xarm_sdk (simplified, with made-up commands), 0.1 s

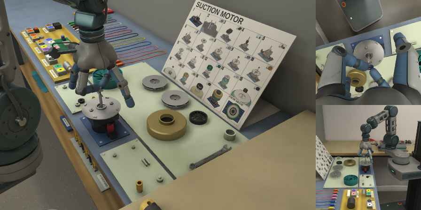R 376 -68 921, 0 0 -100, 95 31 0, 12, tips 0 -13 125, 97 0 156, 0 18 131, -98 0 156. Base. Camera 22 -642 1349, 58 57 -58, 71 -71 1
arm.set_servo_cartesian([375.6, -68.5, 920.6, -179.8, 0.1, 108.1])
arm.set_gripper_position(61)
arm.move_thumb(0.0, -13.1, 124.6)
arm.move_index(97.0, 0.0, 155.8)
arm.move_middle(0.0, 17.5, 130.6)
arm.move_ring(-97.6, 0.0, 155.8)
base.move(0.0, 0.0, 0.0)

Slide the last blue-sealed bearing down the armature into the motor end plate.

arm.set_servo_cartesian([375.6, -68.7, 919.5, -179.7, 0.8, 108.1])
arm.set_gripper_position(0)
arm.move_thumb(0.0, -8.1, 120.6)
arm.move_index(97.7, 0.0, 155.8)
arm.move_middle(0.0, 3.5, 116.6)
arm.move_ring(-97.5, 0.0, 155.9)
